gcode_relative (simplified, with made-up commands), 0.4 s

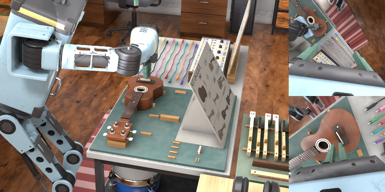R 446 100 916, 0 1 -100, 50 87 1, 12. L 365 283 1210, 0 0 -100, -42 91 0, 110. Base. Camera 494 -1782 1878, -3 87 -49, 100 4 1

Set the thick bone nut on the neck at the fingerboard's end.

T1 G91 G1 X21.2 Y-71.5 Z0.8 A1.3 B1.7 C-45.6 S12.0
